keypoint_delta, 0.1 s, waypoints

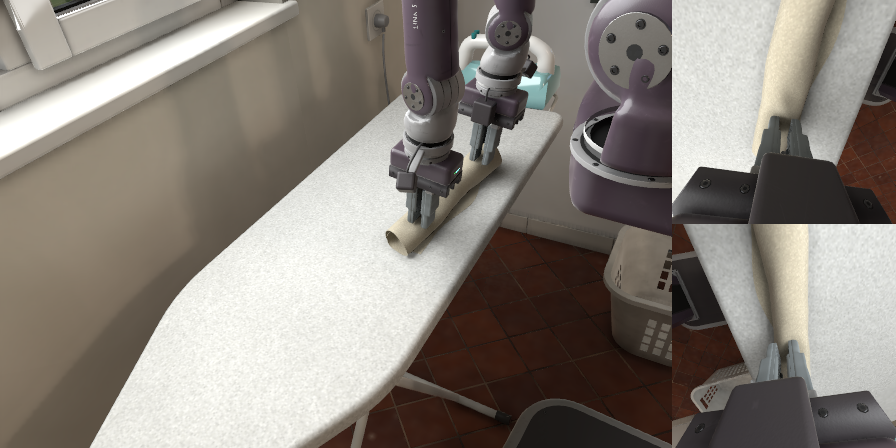R 192 511 840, -13 99 4, -80 -13 59, 12. L 70 525 699, -8 99 11, 80 13 -58, 13. Base. Camera 1445, -7 60 80, 99 12 0

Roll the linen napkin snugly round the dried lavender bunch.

R524507483496500503504501497 L523507483498500499506502494 B500499500
